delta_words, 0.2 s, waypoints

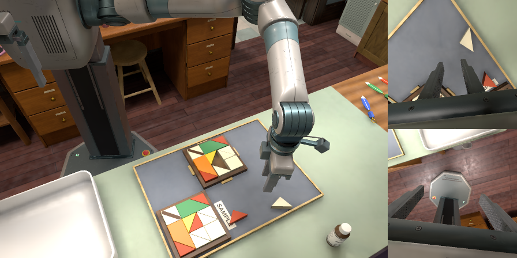R -443 458 546, 0 100 0, -100 0 -4, 128. L 208 707 414, -1 100 1, -10 1 -100, 39. Base. Camera 776, 0 76 65, 100 0 0

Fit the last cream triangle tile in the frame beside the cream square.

R up 1 away 1 tipaway 0 L right 37 down 10 near 38 ccw 2 B500500500
